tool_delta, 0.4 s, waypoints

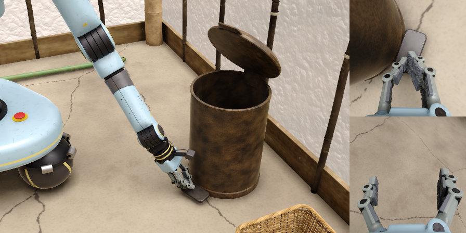R -672 707 517, 63 57 -52, -39 -34 -85, 104. L 51 971 1045, 52 85 -4, -42 22 -88, 0. Camera 1009, 0 56 83, 100 0 0

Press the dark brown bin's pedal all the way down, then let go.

R500500500 L493502509500499500501
